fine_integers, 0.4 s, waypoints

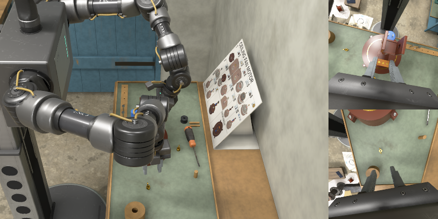R 436 -254 169, 0 0 -100, 98 19 0, 39. L 441 -18 204, -44 -1 -90, -1 100 0, 33. Base. Camera 405 -1148 1294, 5 73 -69, 100 -4 4
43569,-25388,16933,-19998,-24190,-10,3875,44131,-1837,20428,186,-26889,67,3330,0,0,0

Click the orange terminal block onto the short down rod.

43560,-25364,16940,-20000,-24191,-4,3875,44066,-1735,19568,334,-26882,110,2858,1,2,1
